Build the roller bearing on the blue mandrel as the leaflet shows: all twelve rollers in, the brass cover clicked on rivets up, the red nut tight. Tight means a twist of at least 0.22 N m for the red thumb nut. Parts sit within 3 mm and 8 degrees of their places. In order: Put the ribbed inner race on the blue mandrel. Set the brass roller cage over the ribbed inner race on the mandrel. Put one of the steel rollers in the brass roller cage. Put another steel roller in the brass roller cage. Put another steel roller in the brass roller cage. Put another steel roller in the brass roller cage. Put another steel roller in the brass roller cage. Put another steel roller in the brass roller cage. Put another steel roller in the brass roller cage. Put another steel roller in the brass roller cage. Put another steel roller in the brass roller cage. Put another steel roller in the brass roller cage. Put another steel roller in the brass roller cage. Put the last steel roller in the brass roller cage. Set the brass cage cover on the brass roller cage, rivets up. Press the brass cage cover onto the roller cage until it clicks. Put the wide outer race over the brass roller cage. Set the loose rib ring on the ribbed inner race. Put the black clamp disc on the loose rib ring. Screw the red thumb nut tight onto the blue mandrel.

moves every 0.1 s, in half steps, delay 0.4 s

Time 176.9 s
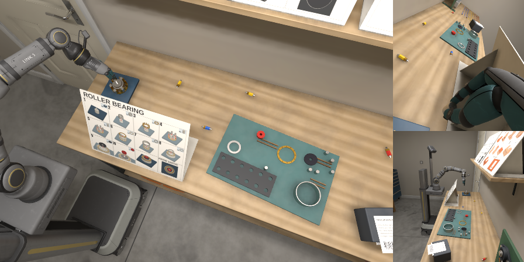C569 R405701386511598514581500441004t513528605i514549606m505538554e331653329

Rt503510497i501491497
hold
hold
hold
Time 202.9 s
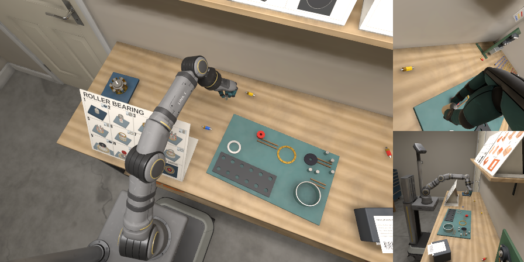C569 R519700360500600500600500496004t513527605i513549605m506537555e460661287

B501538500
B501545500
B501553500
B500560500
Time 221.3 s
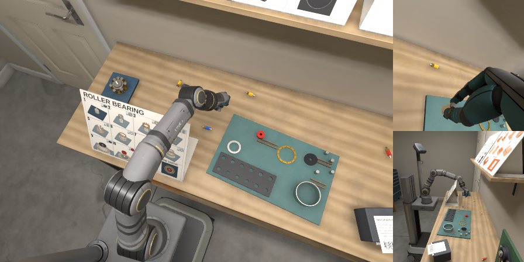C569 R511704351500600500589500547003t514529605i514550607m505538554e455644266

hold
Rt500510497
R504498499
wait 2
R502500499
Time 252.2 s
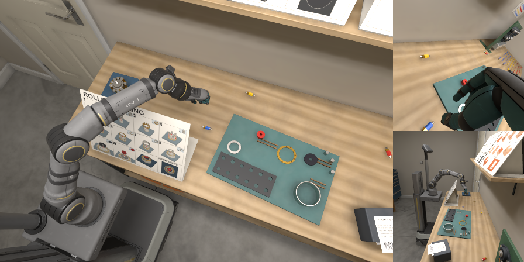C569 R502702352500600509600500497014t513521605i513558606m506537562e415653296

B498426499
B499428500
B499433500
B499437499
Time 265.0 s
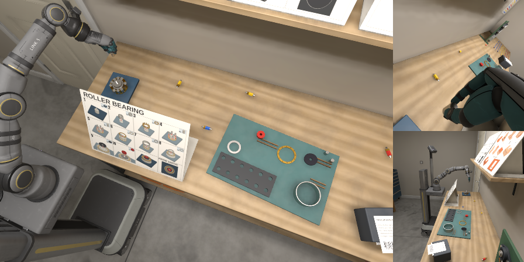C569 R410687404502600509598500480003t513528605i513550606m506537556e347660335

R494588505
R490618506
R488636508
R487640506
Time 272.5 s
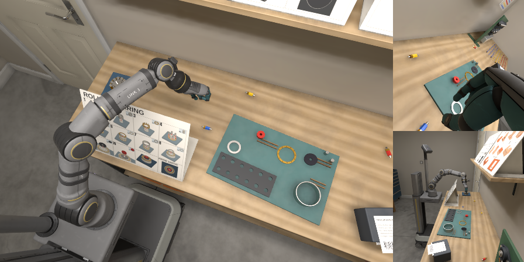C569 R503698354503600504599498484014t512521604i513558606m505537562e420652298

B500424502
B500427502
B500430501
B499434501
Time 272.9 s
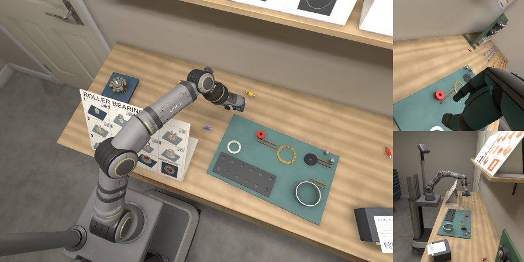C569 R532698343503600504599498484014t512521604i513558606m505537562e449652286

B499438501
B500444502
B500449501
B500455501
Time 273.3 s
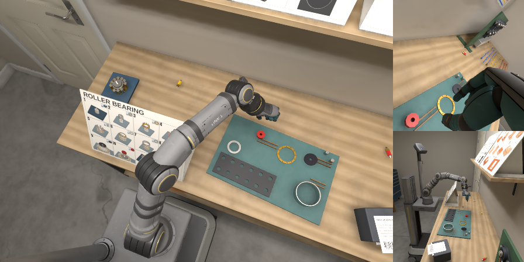C569 R558698333503600504599498485014t512521604i513558606m505537562e476652276

B500461501
B500468501
B500476501
B500483500
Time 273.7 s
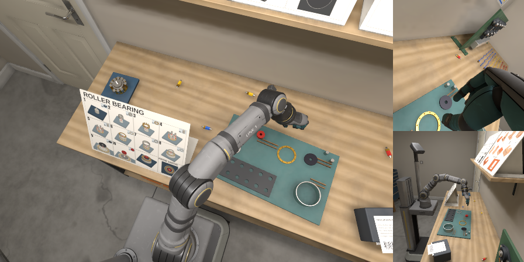C569 R577698326503600504599498485014t512521604i513558606m505537562e495652269

B500490500
hold
hold
hold
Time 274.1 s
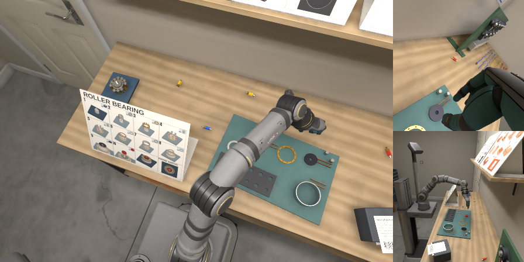C569 R587698323503600504599498485014t512521604i513558606m505537562e505652266

R519516492
R543534483
R575562472498500501500
R600584464497500503500
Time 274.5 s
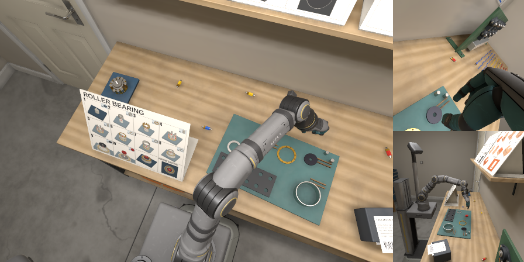C569 R588698323503600504599498485014t512521604i513558606m505537562e506652265

R622602457497500503500
R634612452495498504500
R634614449
R628610452497498503500
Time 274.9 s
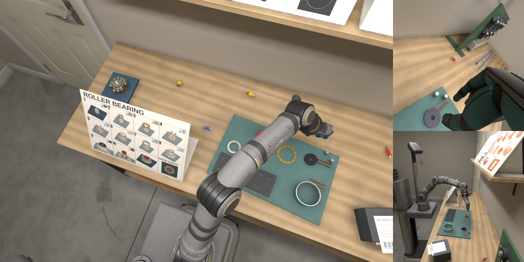C569 R596705319502600503599498485014t512521604i513558606m505537562e510655267

R602596460
R577576471
R546550483
hold
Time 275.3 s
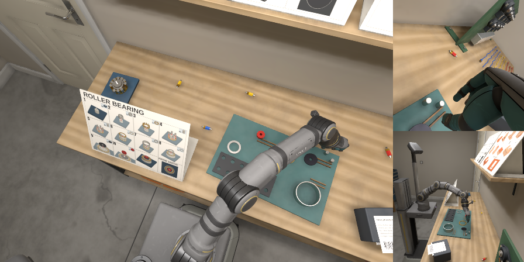C569 R615721312500600501599500486014t512521604i513558606m505537562e524667269

hold
hold
hold
R496520501
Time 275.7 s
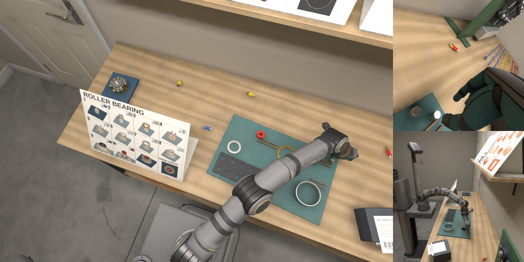C569 R625731308500600500599500486014t512521604i513558606m505537562e532676268

R490538503
R487554503
R490556503
R493542501
R497526500
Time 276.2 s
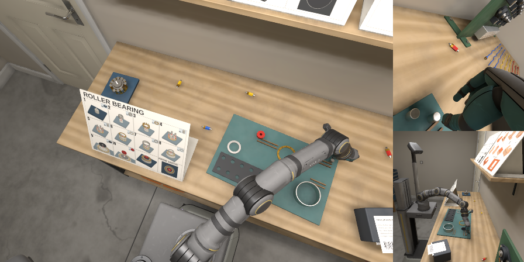C569 R625733308500600501599500486014t512521604i513558606m505537562e532677268

hold
hold
hold
hold
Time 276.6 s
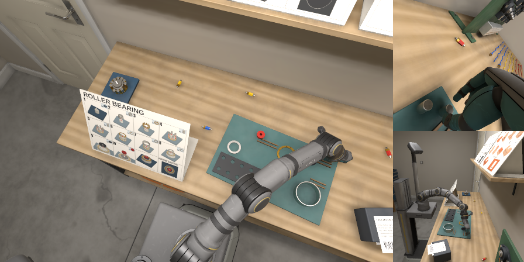C569 R624740309500600500599500486014t512521604i513558606m505537562e531677270

Rt500502501i500496500
Rt500504501i500494500
Rt500504500i500493499
Rt501506500i501493500
Rt500506500i501494500
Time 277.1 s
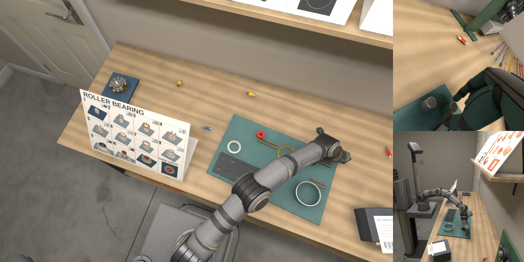C569 R623741309500600500599500486014t512521604i513558606m505537562e531678270

Rt500505500i501495500
Rt500502499i500496499
Rt501506498i501492497m500500498
Rm500500497
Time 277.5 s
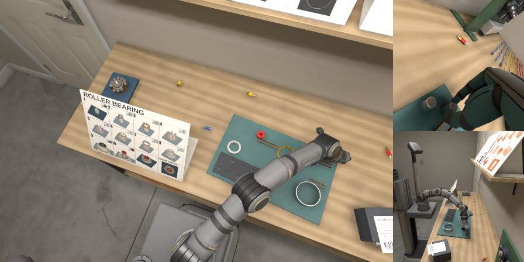C569 R623741309500600500599500486006t513526605i513551606m505537562e531678270

Rt501509497i502492497
Ri501492498m500500497
Rt501509498
Rm500500497
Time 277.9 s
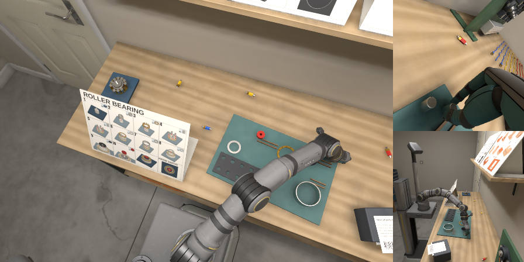C569 R623741309500600501599500486004t513526605i513548606m505537561e531678270

hold
hold
R500476500m500500498
R500448500
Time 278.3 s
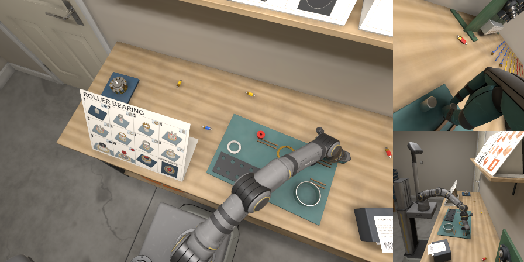C569 R623741309500600501599500486003t513527605i513549606m505537558e531678270

R498404501
R490372503
R463356515500502500500
R428360528
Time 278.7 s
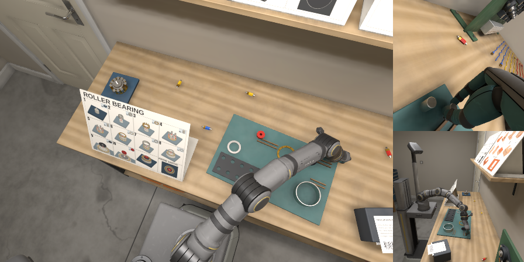C569 R623740309500600500599500486003t513527605i513549606m505537556e531677269

R387384546
R358412557498502501500
R340434564498504501500
R331446566
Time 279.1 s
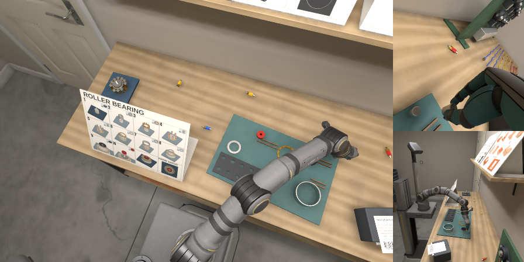C569 R621723310500600501599500486003t513527605i513549606m505537555e528670268

R328450568
R328454568498504501500
R336456565
R349460559
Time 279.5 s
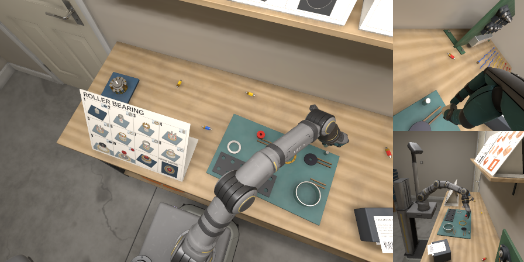C569 R601709318500600500599500485003t513527605i513549606m505537555e513658269

R374466549
R404474537
R439482524
hold
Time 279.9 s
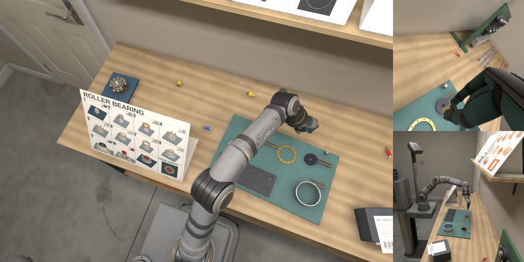C569 R577702329500600500599500483003t513527605i513549606m505537555e501653268

hold
hold
hold
hold
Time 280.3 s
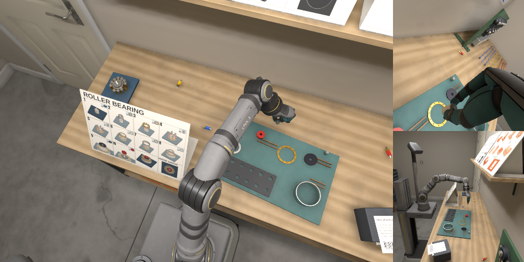C569 R562698334500600500599500483003t513527605i513549606m505537555e496652268

hold
B500503500
B500508500
B500516500
B500523500
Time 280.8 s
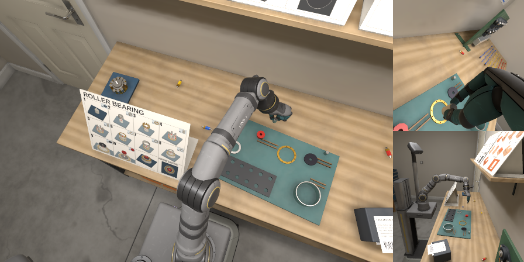C569 R561697335500600500599500483003t513527605i513549606m505537555e496653268

B500530500
B500537500
B500543500
B499549500
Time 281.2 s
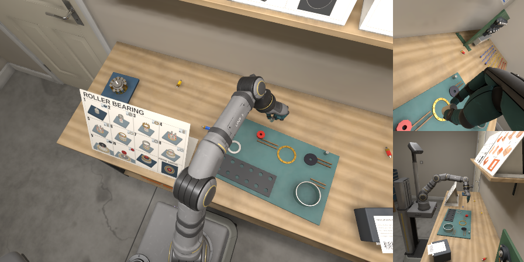C569 R556697337500600500599500483003t513527605i513549606m505537555e491653270

B499554500
B499559500
B500564500
B500568500
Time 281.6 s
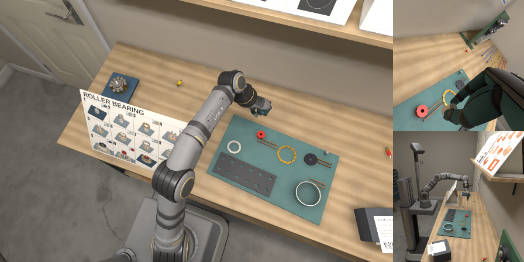C569 R541697342500600500599500483003t513527605i513549606m505537555e475653276

B500571500
B499574500
B499577500
B500579500
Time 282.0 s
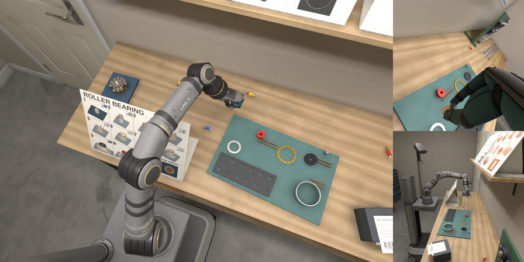C569 R517697351500600500599500483003t513527605i513549606m505537555e452653284

B500579500
B500580499
B499580499
B499579500
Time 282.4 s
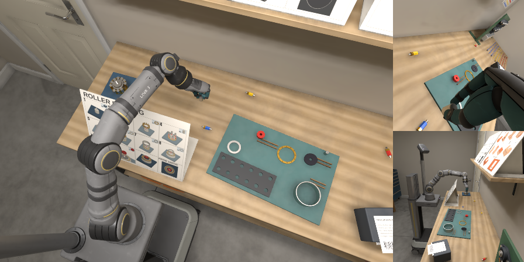C569 R488697361500600500599500483003t513527605i513549606m505537555e423653294

R500500500 B499577500
B500575500
B500573500
B500569500
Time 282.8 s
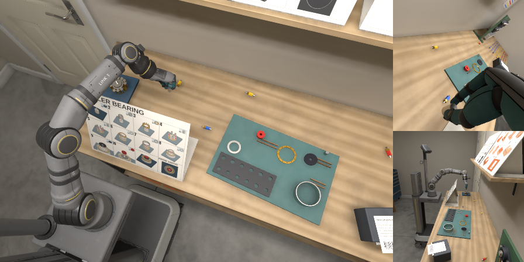C569 R459697371500600500599500483003t513527605i513549606m505537555e394653305

B499566500
B499561500
B500556500
B500551500
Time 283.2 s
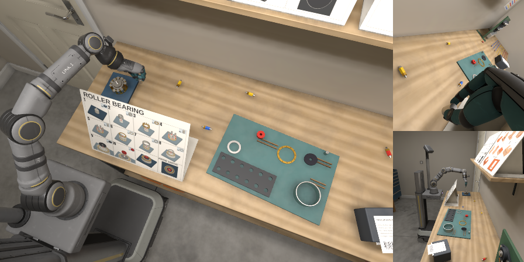C569 R431697381500600500599500483003t513527605i513549606m505537555e366653315

B500546500
B499539500
B500532500
B500526500
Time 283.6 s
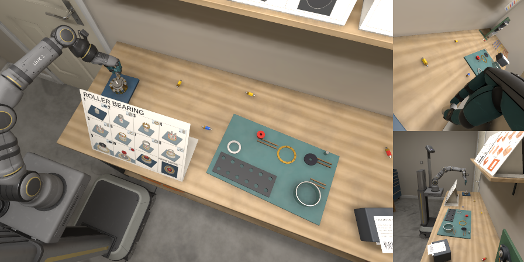C569 R409697389500600500599500483003t513527605i513549606m505537555e344653323

B500520500
B500513500
hold
hold
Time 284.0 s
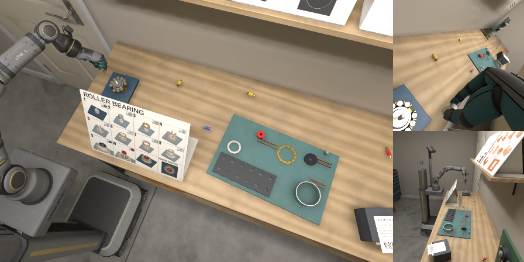C569 R397697393500600500599500483003t513527605i513549606m505537555e331653327

hold
hold
hold
R500518500
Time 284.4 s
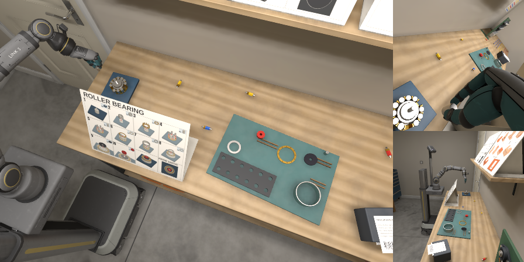C569 R393698395500600500599500483003t513527605i513549606m505537555e328653328

R500538500
R498558501
R498568501
R497574503
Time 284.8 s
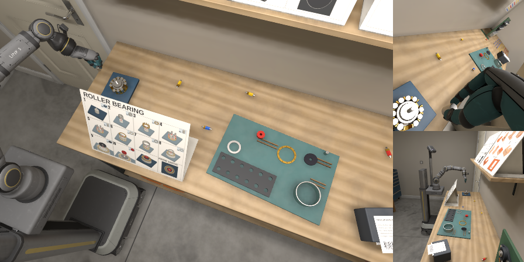C569 R394698395500600500599500483003t513527605i513549606m505537555e328653328

R497576500
R496576501
R497576500
R498574501
